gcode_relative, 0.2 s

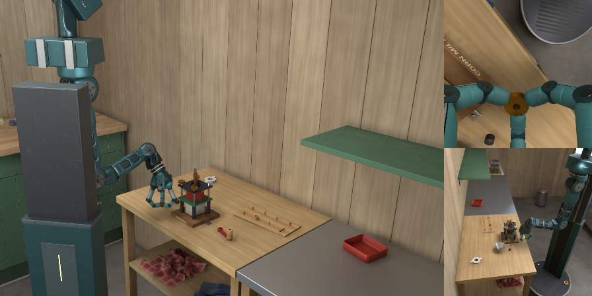R 289 -230 901, 0 0 -100, 33 95 0, 20, tips 0 -19 135, 15 9 135, -16 9 134. Base. Camera -1406 -672 1766, 94 11 -33, 12 -99 2

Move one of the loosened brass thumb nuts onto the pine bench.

G91 G1 X2.6 Y5.1 Z-30.3 A-0.1 B0.2 C-1.5 S5.5
